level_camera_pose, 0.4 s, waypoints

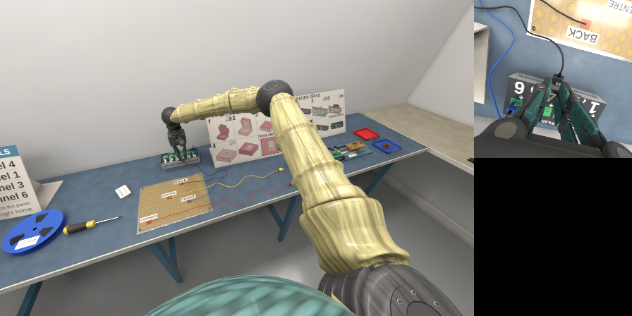R -300 602 715, 0 100 0, -95 0 -30, 16. Base. Head -25 41. Camera 680, 0 66 75, 100 0 0
R425651429500600500405500470016 B500500500 E500500

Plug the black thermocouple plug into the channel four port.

R424650432495599514405499470014 E502500
